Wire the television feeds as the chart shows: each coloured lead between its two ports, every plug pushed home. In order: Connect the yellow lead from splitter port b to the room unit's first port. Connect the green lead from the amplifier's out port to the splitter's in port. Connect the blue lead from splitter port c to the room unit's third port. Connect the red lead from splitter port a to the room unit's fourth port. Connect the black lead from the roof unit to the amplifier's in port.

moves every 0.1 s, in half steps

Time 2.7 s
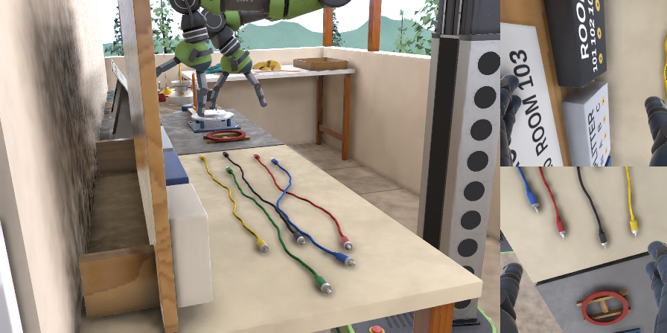C517 R490555591500600500400500495126t500425646i512574647m488574647e547474628 L452542541452588497588548505126t500575645i512426647m488426647e550479546

R504498502 L504498502
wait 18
R503492503 L501494501
R503484503e494482500 L501484501e494482500
R503478503e493474498 L501478501e494474500
R503480503e493472498 L503478503e494474500
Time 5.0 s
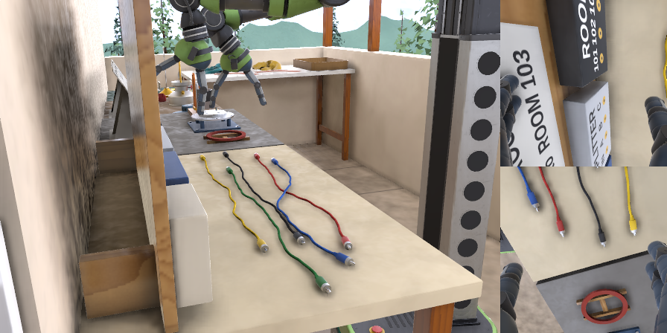C517 R490553592500600500400500495126t500425646i512574647m488574647e547473628 L452541541452588497588548505126t500575645i512426647m488426647e550478546

Re493478498
hold
hold
hold
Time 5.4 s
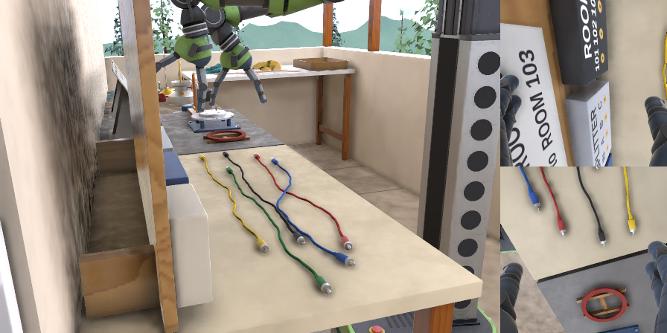C517 R490552592500600500400500495126t500425646i512574647m488574647e547471628 L452539541452588497588548505126t500575645i512426647m488426647e550477546

R495508521498500504500t500506500i500494500m500494500 L508508503500500503500t500494500i500506500m500506500
R486520544497502508500t500512500i500488500m500488500 L520522506t500488500i500512500m500512500
R478536579497502514500 L536540512498500504500t500488500i500512500m500512500
R472548607495504518500t500511499i500490499m500490499 L552554517498500504500t500489500i500511500m500511500
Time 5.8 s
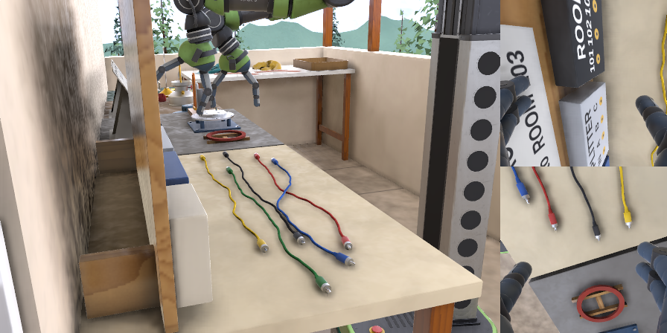C517 R487556598496600499400496496109t500436646i512562647m488562647e548473631 L455543542451587497587549505109t500564646i512438647m488438647e553479547

R473554628498502521500t500511500i500489500m500489500 L565560519t500489500i500511500m500511500
R477556638498502521500t500511500i500489500m500489500 L573566519t500489500i500511500m500511500
R487552643501500521500t500512500i500488500m500488500 L579566519t500489500i500511500m500511500
R495550646502500520500t500511499i500489499m500489499 L583566518t500489500i500511499m500511499
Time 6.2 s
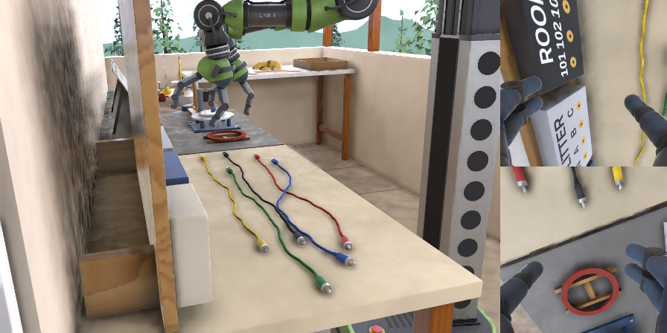C517 R483564619485599498401485497083t500449646i512549647m488549647e553481642 L465553545450587497587550504084t500551646i512450647m488450647e563487548

R508548647505498517500t500511494i500489494m500489494 L589562518499498499500t500489495i500511494m500511494
R516546648505498514500t500512489i500488489m500488489 L593560516500498497500t500489491i500512490m500512490
R529542646507498513500t500513485i500487485m500487485 L600558515499498496500t500487484i500513485m500513485
R539540645507498510500t500512489i500489489m500489489 L603556512500500494500t500488488i500511489m500511489
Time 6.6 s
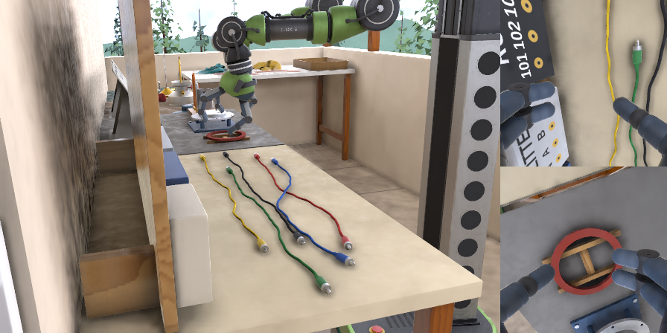C517 R485572641478597500403478496051t500465634i512533634m488533634e561488652 L479563547451587496587549505052t500536635i512466635m488466635e576493549

R552536641508498509500t500511494i500489494m500489494 L609552513499500493500t500489492i500511493m500511493
R563532639508498506500t500501500i500501500m500501500 L610550511499500493500t500494498i500505499m500505499
R573530635510496504500t500510495i500493497m500493497 L616546511499500490500t500493497i500505498m500505498
R582526629510496502500t500503498i500498499m500498499 L619544509499500490500t500496499i500503499m500503499
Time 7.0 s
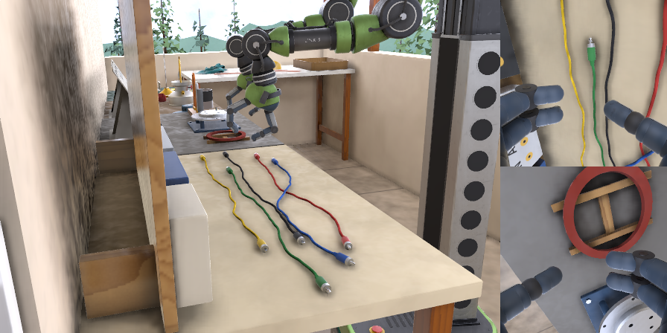C517 R493577663475597503403475493037t500474629i512527631m488527631e573494659 L496571549455589496589545505035t500527629i512474631m488474631e589498550

R592522622510496499500t500511495i500491497m500491497 L623540507499498487500t500493497i500506498m500506498
R599520616510498496500t500501502i500498501m500498501 L626536507499498487500t500487494i500510496m500510496
R609516609510498493500t500504499i500496499m500496499 L629532505499498484500t500497499i500502499m500502499
R618512600510498490500t500497502i500500501m500500501 L631528505499500484500t500503502i500499501m500499501
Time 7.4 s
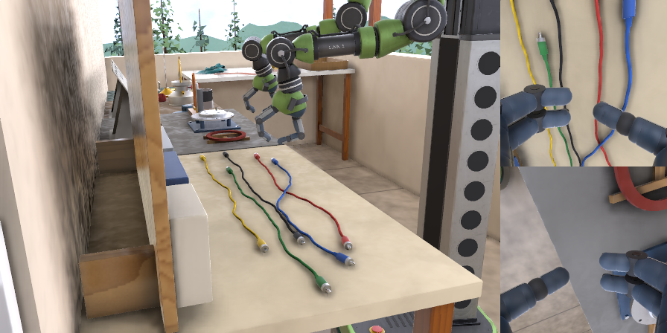C517 R508580681476597507403477490027t500478628i512522630m488522630e585499663 L515576550462592495592539505020t500518626i512481628m488481628e604501550

R625508591509500489500 L634524502498500483500
R631504582509500486500i500501501m500501501 L636520500498500483500
R635502573507500485500 L637514499498500480500i500499501m500499501
R637498563506502483500 L636510498498500480500
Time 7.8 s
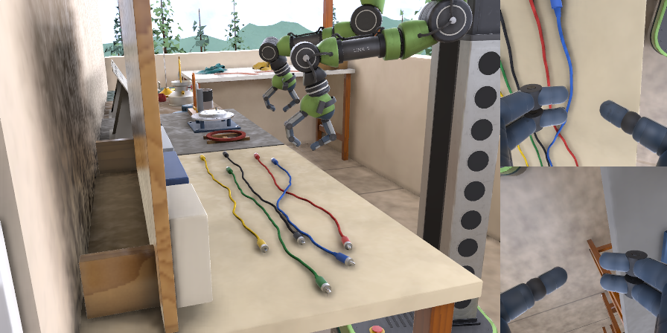C517 R528581694483598510402484489030t500476629i512523631m488523631e599501662 L536580551470595494595530505029t500524629i512478630m488478630e618501549

R622496547503502483500 L619506497499500482500
R600494532503502486500 L596502497499500484500
R565496519502502490500 L562500499
L533500499
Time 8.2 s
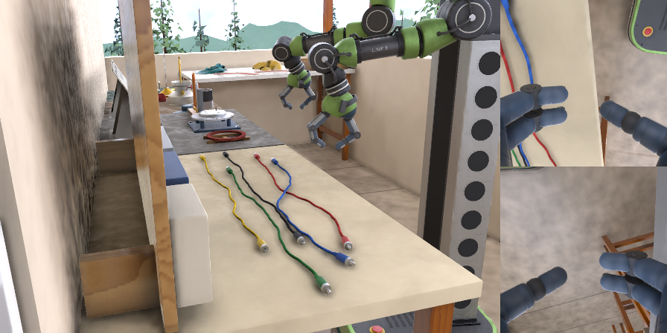C517 R543580700490599512401491490030t500476629i512523631m488523631e608501660 L551580550478597493597523505029t500524629i512477631m488477631e629500548

R514498503
L504500499499500499500
hold
hold
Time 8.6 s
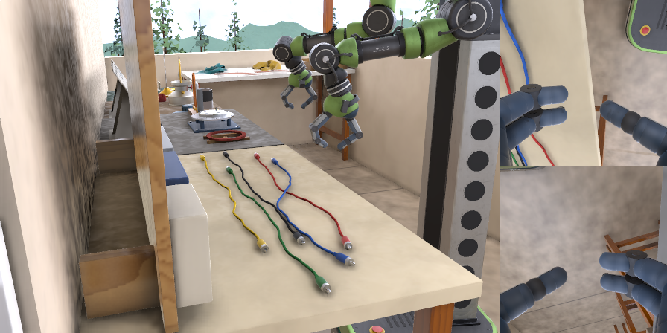C517 R544580700491599512401492490030t500476629i512523631m488523631e609501659 L551580550479597493598522504029t500524629i512477631m488477631e630500548

hold
hold
L503498500
R503498500 L506498500
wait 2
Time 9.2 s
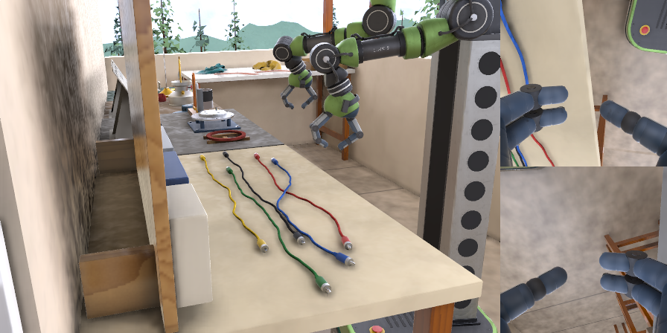C517 R544580700491599512401492490030t500476629i512523631m488523631e609501659 L552580550479597492598522504029t500524629i512477631m488477631e630500548

hold
hold
B500503501
B501510505
R503498497 B501522510
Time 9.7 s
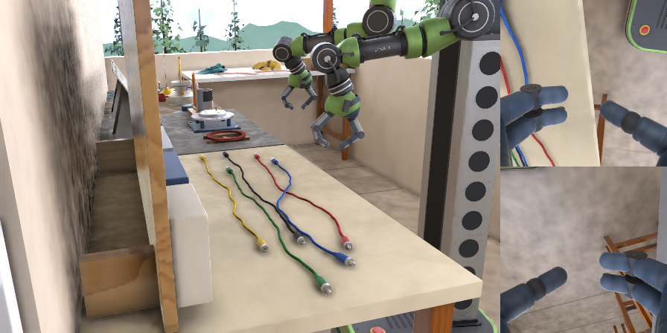C517 R543580698491599511401492489030t500476629i512523631m488523631e608501658 L552580548479597492597522505029t500524629i512477631m488477631e630500547

B502534515
B502545519
B502553523
B502560526
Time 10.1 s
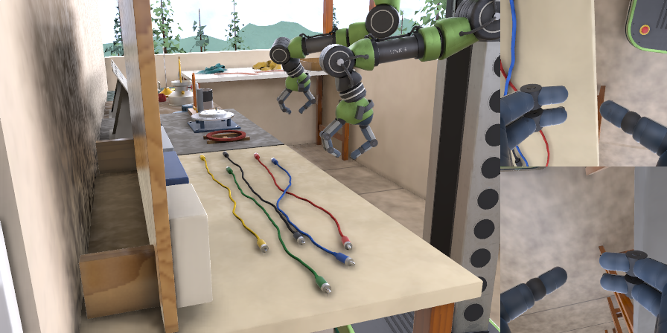C517 R538580672490599511402492484030t500476629i512523631m488523631e606501639 L556580523479597491597522511029t500524629i512477631m488477631e634500530

L501500499 B503564527
B503566528
B502565528
B502562528
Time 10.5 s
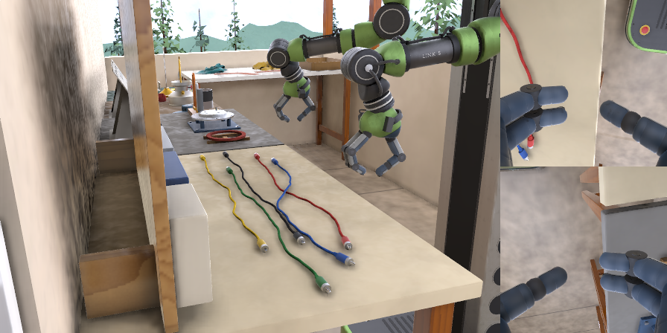C517 R534580637489599510403492476030t500476629i512523631m488523631e604501610 L563580490480597490596522519029t500524629i512477631m488477631e640500503

B502557526
B502551522
B502542518
B502531513
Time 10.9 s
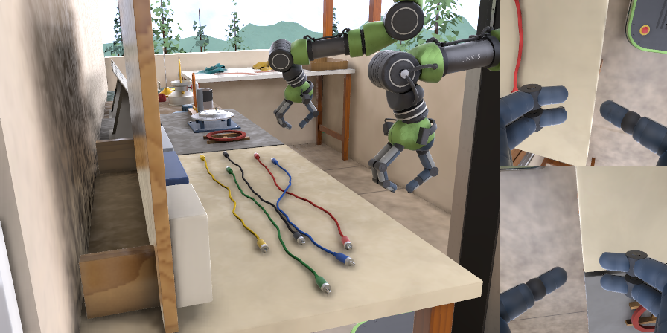C517 R533580610488599510405492470030t500476629i512523631m488523631e604501587 L571580466480597489594522525029t500524629i512477631m488477631e647500482

B501519509
B501508504
B506501501
B515499499
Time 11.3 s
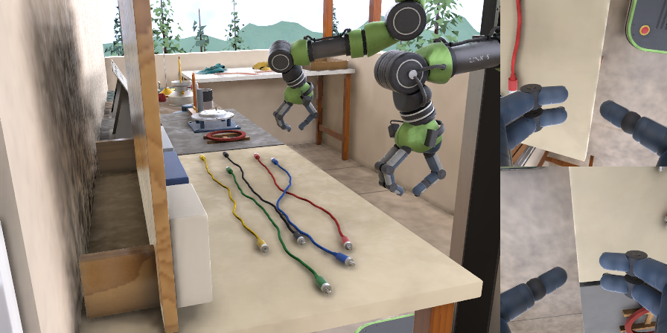C517 R532580607488599510405491469030t500476629i512523631m488523631e604501581 L572580463480597488594522525029t500524629i512477631m488477631e649500477

B526500499
B536500500
B544500501
B551500500
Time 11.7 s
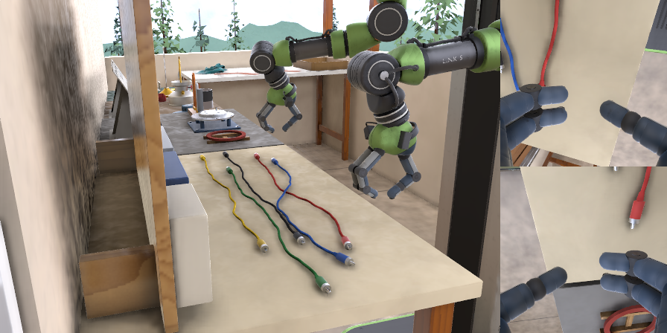C517 R516580603488599510405492469030t500476629i512523631m488523631e590501578 L556580458481597488594522526029t500524629i512477631m488477631e635500474

B556501500
B560500500
B561500500
B560499500
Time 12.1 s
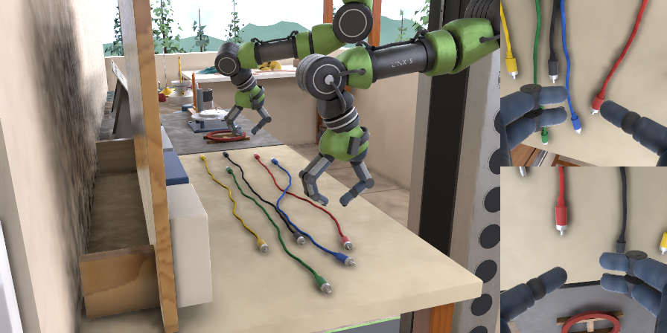C517 R492580596488599510405492469030t500476629i512523631m488523631e567501571 L532580452481597488594522525029t500524629i512477631m488477631e612500467

B557500500
B554500500
B548500500
B540500500
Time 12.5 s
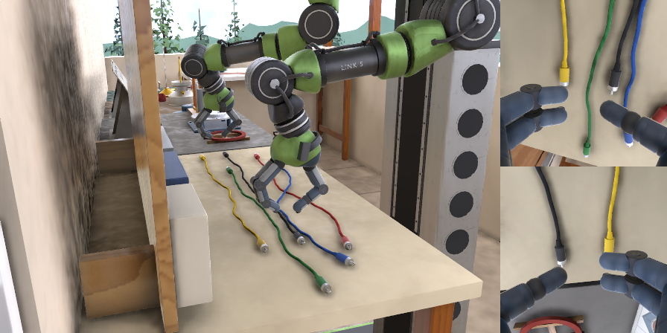C517 R471580590489599510405492469030t500476629i512523631m488523631e546501566 L511580446481597488594521526029t500524629i512477631m488477631e590500462

B531500500
B521500500
B510500500
hold
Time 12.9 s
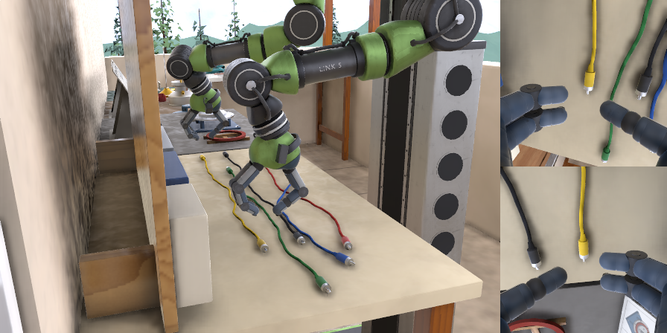C517 R464580588489599510405492469030t500476629i512523631m488523631e537501563 L504580444481597488594522525029t500524629i512477631m488477631e582500459

hold
hold
hold
hold
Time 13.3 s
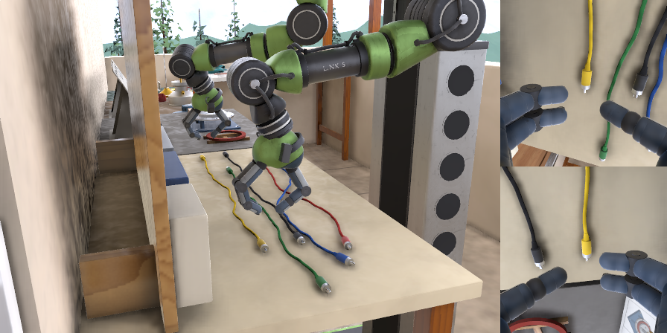C517 R465580589488599510405492469030t500476629i512523631m488523631e537501563 L505580444481597488594522525029t500524629i512477631m488477631e581500459

hold
hold
hold
hold
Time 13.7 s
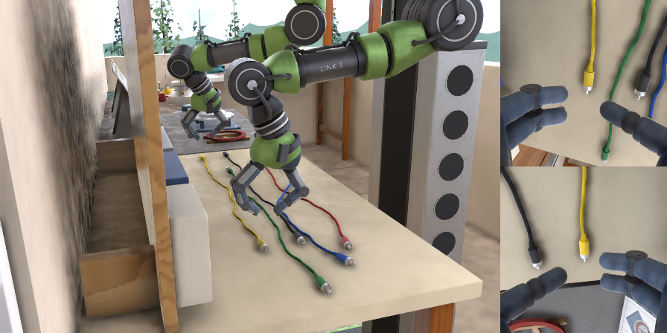C517 R464580588488599510405492469030t500476629i512523631m488523631e536501563 L504580444481597488594522525029t500524629i512477631m488477631e581500459

R500514500500502497500t500504500i500496500m500496500 L500514503502500493500t500498500i500501500m500501500
R494532500499504493500t500504499i500497499m500497499 L493532504503498486500t500496498i500503499m500503499
R492558500499506487500t500503500i500497500m500497500 L489558505505498476500t500497500i500503500m500503500
R492574500498508483500t500505498i500496499m500496499 L486576505505498470500t500495498i500504499m500504499
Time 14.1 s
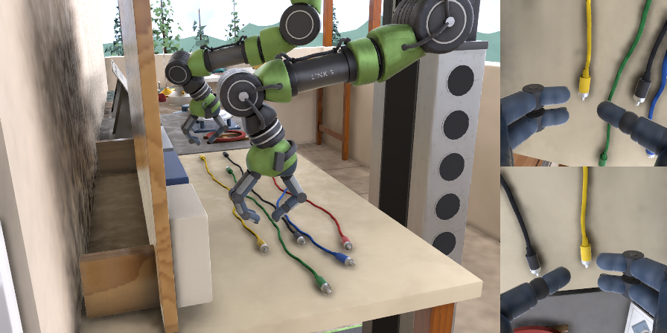C517 R464585588492599509404495471024t500479629i512520630m488520630e533501564 L504586445488599490595514526024t500521628i512480630m488480630e576501458

R493574498498506486500t500510495i500492497m500492497 L489574505504498469500t500490495i500508497m500508497
R496562498499504490500t500502499i500498499m500498499 L493562504504498472500t500498500i500502500m500502500
R500542500t500497502i500502501m500502501 L499540501t500502502i500499501m500499501
R503526500t500499504i500498502m500498502 L503526500t500501504i500502502m500502502
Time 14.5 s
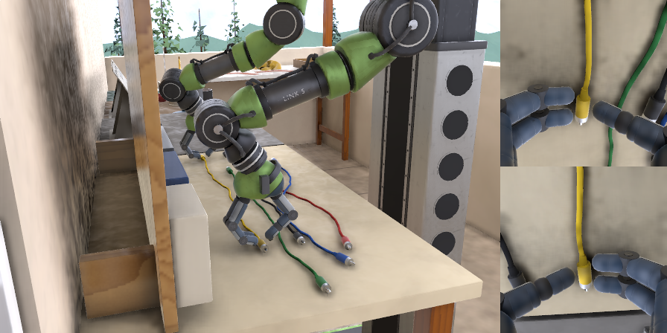C517 R463595588498600509404501473018t500482628i512517630m488517630e523501565 L502595445502600491596500527018t500518628i512483630m488483630e562501456

R504516502t500502503 L503516500t500498502i500504501m500504501
R503510500t500504501 L503512500501500499500
Rt500505500i500495500m500495500 Lt500495500i500505500m500505500
Rt500505500i500495500m500495500 Lt500495500i500505500m500505500
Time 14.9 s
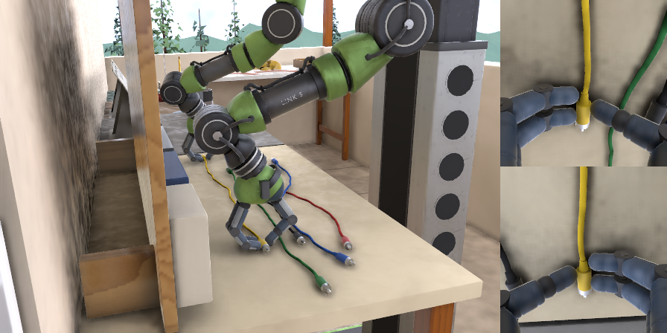C517 R463597588498600509404501473009t500486630i512512631m488513631e522500566 L503597445503600492596499527010t500514629i512488631m488487631e560501456

Rt500501500i500495500m500501500 Lt500501500i500505500m500499500
R500502500i500499500m500499500 Lt500500501i500501500m500501500
Rt500507496i500495497m500494497 Lt500493496i500505497m500506497
Rt500514491i500491494m500488494 L503502500t500487492i500509494m500511494
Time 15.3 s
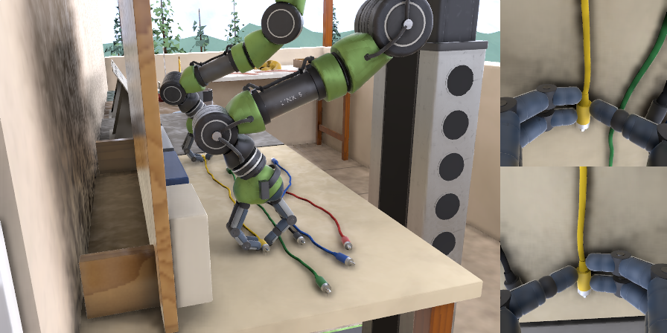C517 R463597588498600509404501473007t500487629i512510630m488512631e522500566 L502597445503600492596499527007t500513629i512490631m488488631e559501456

Rt500518487i500487492m500486492 Lt500482488i500513492m500514492
Rt500517488 Lt500484489
Li500512493
Rt500515490
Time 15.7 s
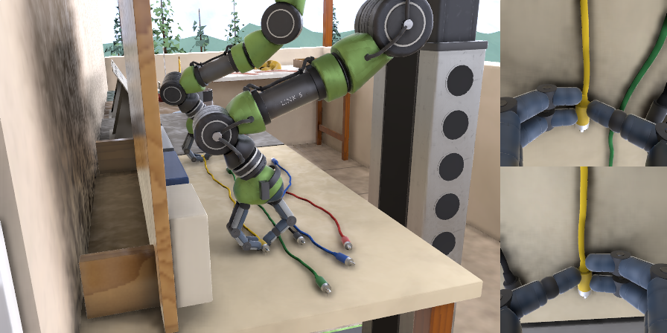C517 R463597588498600509404501473005t500489627i512510630m488512630e522500566 L502597445503600492596499527005t500511627i512490630m488488630e559501456

hold
hold
R501486499 L500486500498500504500
R499470496 L497470503498502510500
R496452490499490501500 L491454511500510517500
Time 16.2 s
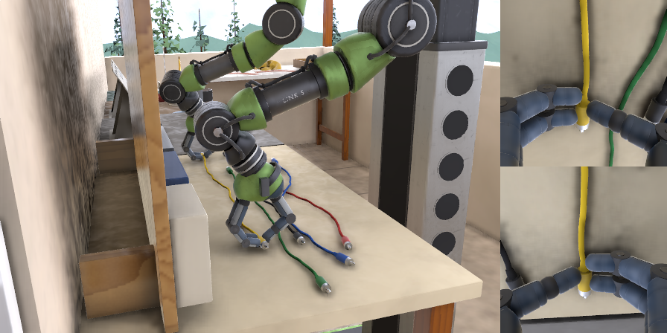C517 R463595588498600509404501473005t500489627i512510630m488512630e522500565 L502595446501600491596502527005t500511627i512490630m488488630e561501456

R495444486497480503500 L487444521499520523500
R496448479494468503500 L482448534501532521500
R495456474494458503500 L478456543501542518500
R496466470494452503500 L475466552504550513500
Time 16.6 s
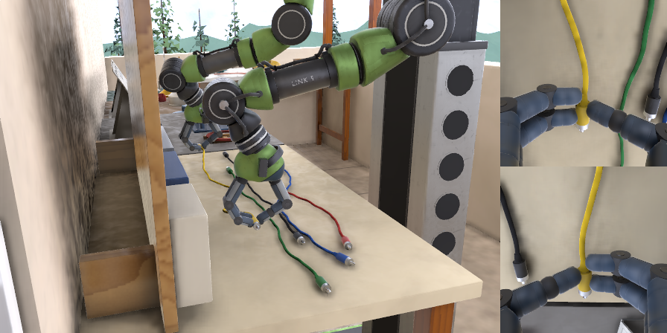C517 R462587585496600506410499457005t500489627i512510630m488512630e528501564 L499587451489599493599512511005t500511627i512490630m488488630e569501457

R497472467493450504500 L472472557504554510500
R498476466493448504500 L470476562505554509500
R499478465493448504500 L472478566504554507500
R501480463493446504500 L471480569504554507500
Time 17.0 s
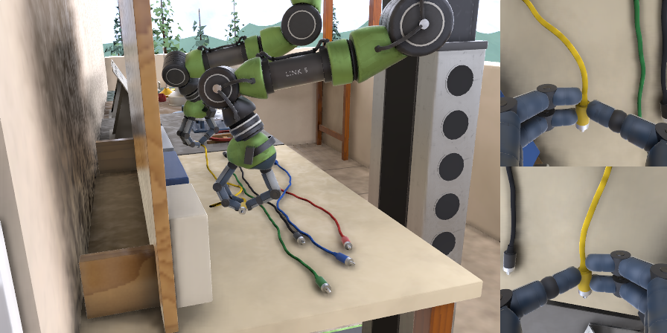C517 R461583580493600501424495435005t500489627i512510630m488512630e533501563 L494584460483599499597516483005t500511627i512490630m488488630e569501456

R502482462493446504500 L471482571504554504500
R501482460491446505500 L470482573503554503500
R501484460491446505500 L468484574504554502500
R500484459493446507500 L468484574503554500500
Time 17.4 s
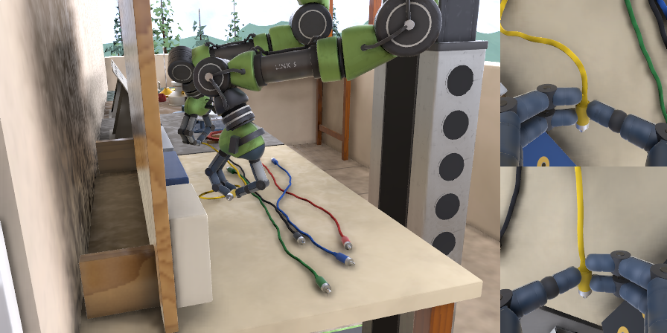C517 R461581573491599494446490416005t500489627i512510630m488512630e539501563 L489581471482598505588518456005t500511627i512490630m488488630e565501457

R500486459494446506500 L467486576504552502500
R498488458494446506500 L468488577504552504500
R500488456493446504500 L467488578504552507500
R500490456491446505500 L467490578505554509500
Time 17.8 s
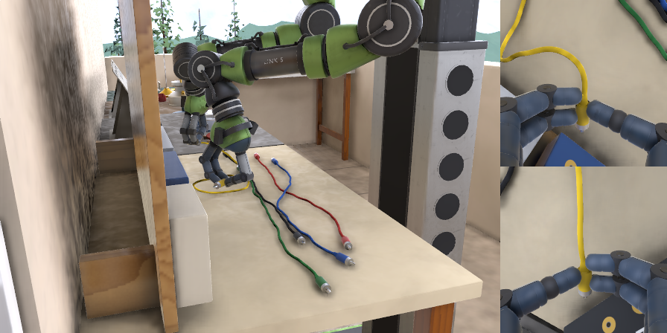C517 R460579567492599488473486405005t500489627i512510630m488512630e543501564 L483579483483598512572521434005t500511627i512490630m488488630e560501458

R498492455491446505500 L464492578507554510500
R497494456491448505500 L463494580507554510500
R495496455493448504500 L461496581507554510500
R494498453493448504500 L460498582505554511500
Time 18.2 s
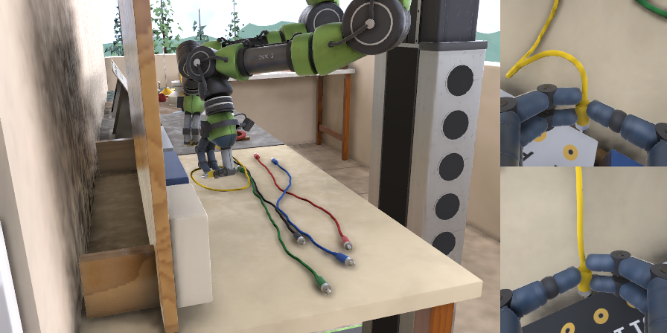C517 R460578560494598482500482402005t500489627i512510630m488512630e546501565 L477579496483596520549526417005t500511627i512490630m488488630e555501462

R491502450493446504500 L458502584505552511500
R488506450493450504500 L456506584505550511500
R487510452493454504500 L454510580507544510500
R488510459496468504500 L460510566504532507500
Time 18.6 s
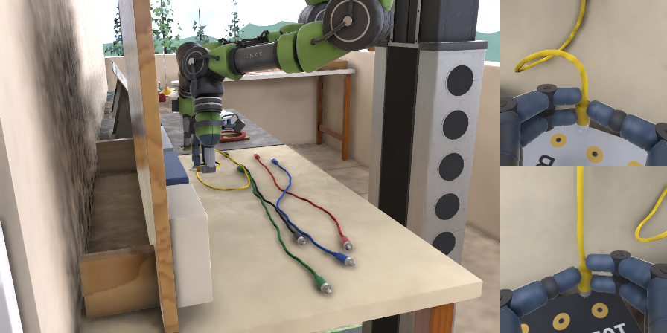C517 R458579552497597478526479406005t500489627i512510630m488512630e546501565 L470580509484595527525531408005t500511627i512490630m488488630e548499467

R489510469 L469510549
R495506480 L481506529
R497502489499498501500
R502500496 L498500504
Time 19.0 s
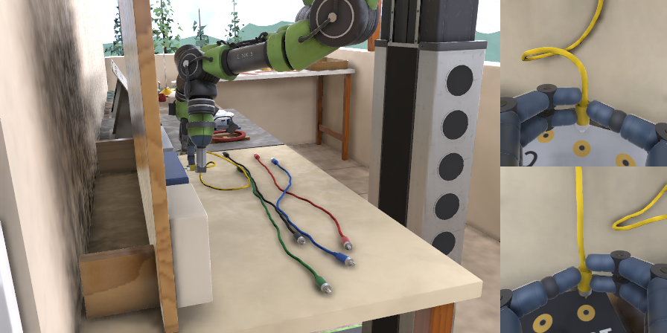C517 R456581549498597477532479408005t500489627i512510630m488512630e545501565 L466581514484594529519531407005t500511627i512490630m488488630e543498470

hold
hold
hold
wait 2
R494500497 L494500497
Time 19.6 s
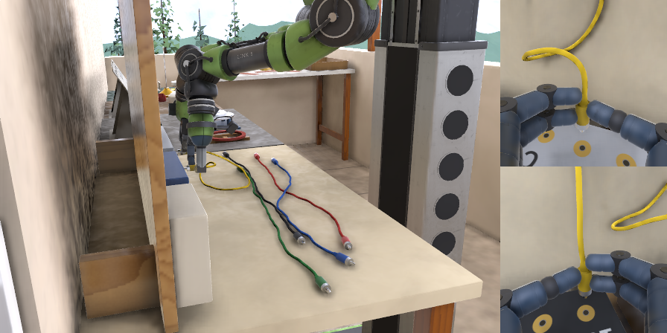C517 R457581549498597476532478408005t500489627i512510630m488512630e545501565 L466581514484594529520532407005t500511627i512490630m488488630e543498470

R487500495 L486500494
R478502491500498500500 L476500490500502500500
R472502491 L471502489
R472500491 L473502489
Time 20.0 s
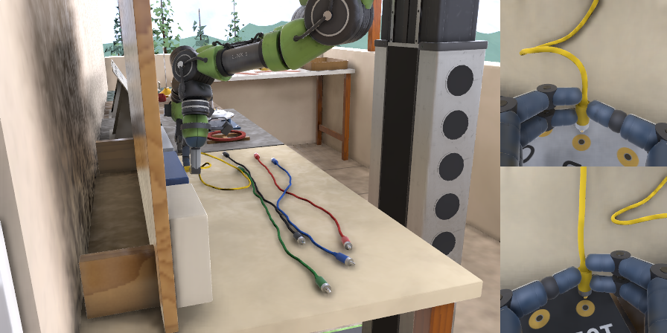C517 R453581548498597476532478408005t500489627i512510630m488512630e542501565 L463581512484594529519532407005t500511627i512490630m488488630e540497471

R479498492 L479500492
R486498494 L486500494
R490498496 L490498496
R490498496 L490498496
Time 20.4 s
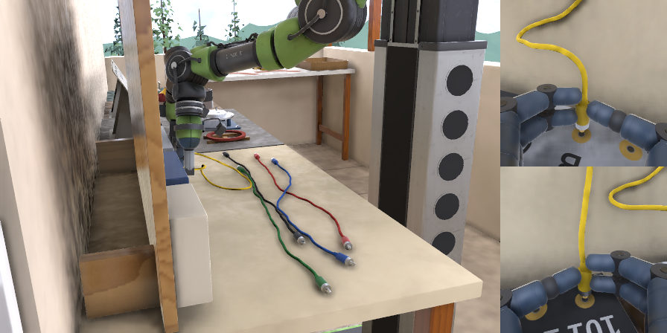C517 R450581547498597476532478408005t500489627i512510630m488512630e539501564 L460581512484594529519532407005t500511627i512490630m488488630e538496472

R490498496 L489498497
R487498495 L487498495
R487498495 L487498495
R483498494 L485498495
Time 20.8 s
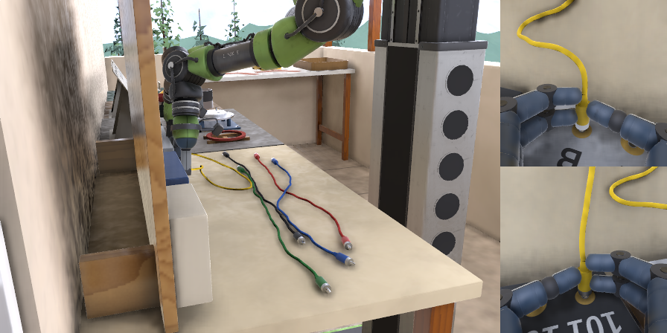C517 R449581547498597476532478408005t500489627i512510630m488512630e537501563 L459581511484594529519531407005t500511627i512490630m488488630e536496472

R482498492 L483498494
R479498492 L480498494
R476498492 L476498492
R473498492 L473498492
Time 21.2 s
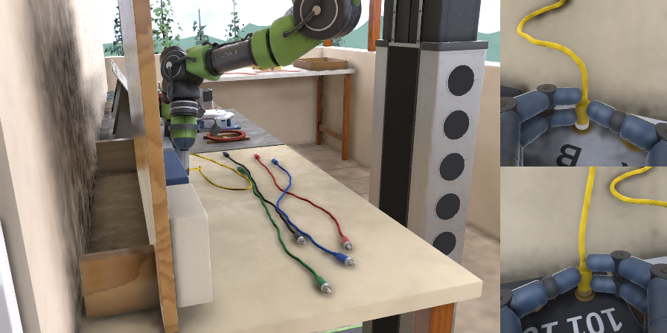C517 R448581547498597476532478408005t500489627i512510630m488512630e535501563 L457581511484595529519531407005t500511627i512490630m488488630e535495473

R472498491 L472498494
L478498494
hold
hold
